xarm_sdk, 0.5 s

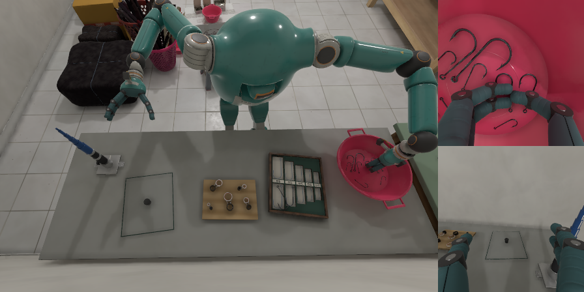R 265 -501 985, 99 -6 -14, -4 -99 12, 126, tips 0 -75 146, 12 74 147, -12 74 147. L 475 475 742, 1 -2 -100, -30 95 -3, 0, tips 0 8 128, 12 -6 130, -12 -6 130. Base. Camera 700 -221 1567, -43 4 -90, 10 99 -1
right.set_servo_cartesian([265.5, -501.4, 985.1, 140.8, -79.4, 36.2])
right.set_gripper_position(850)
right.move_thumb(0.0, -74.9, 145.6)
right.move_index(11.5, 73.7, 146.7)
right.move_middle(-11.5, 73.7, 146.7)
left.set_servo_cartesian([474.9, 475.5, 742.2, -178.4, 0.3, -162.7])
left.set_gripper_position(0)
left.move_thumb(0.0, 7.8, 128.4)
left.move_index(11.5, -5.9, 129.6)
left.move_middle(-11.5, -5.7, 129.8)
base.move(0.0, 0.0, 0.0)

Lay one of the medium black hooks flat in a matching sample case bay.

right.set_servo_cartesian([265.7, -501.1, 985.3, 140.7, -79.4, 36.3])
right.move_index(11.5, 73.6, 146.8)
right.move_middle(-11.5, 73.6, 146.8)
left.set_servo_cartesian([474.5, 475.6, 765.8, -178.5, 0.1, -162.7])
left.move_thumb(0.0, 6.5, 127.9)
left.move_index(11.5, -5.7, 129.7)
left.move_middle(-11.5, -4.3, 129.3)
